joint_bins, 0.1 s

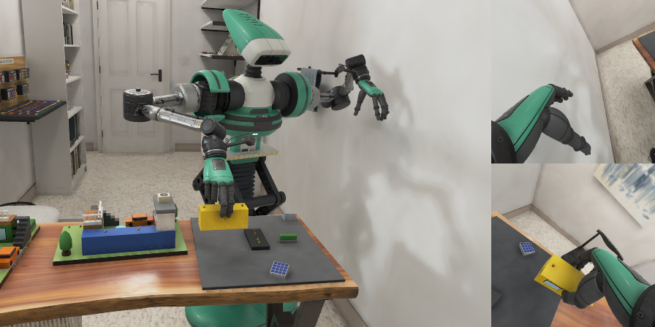R joints 81 81 -81 103 57 -59 54, 536 -429 929, 1 1 -100, 93 -37 0, 46, tips 15 16 124, 23 76 125, 6 76 125, -10 43 56, -22 42 51. L joints -38 79 80 136 88 -90 36, 361 328 1125, 0 -1 -100, -100 1 0, 96, tips 15 12 123, 21 -106 124, 4 -106 125, -13 -107 122, -28 -104 102. Torso joints 253. Base. Camera 1434 -1003 1336, -79 56 -25, 57 82 5

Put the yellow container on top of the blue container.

127 142 130 133 136 132 118 82 128 128 128 128 128 128 128 128 128 128 128 128 128 128 128 128 128 128 128 128 128 128 255 128 128 128 128 128 128 128 128 128 128 128 128 128 128 128 128 128 128 128
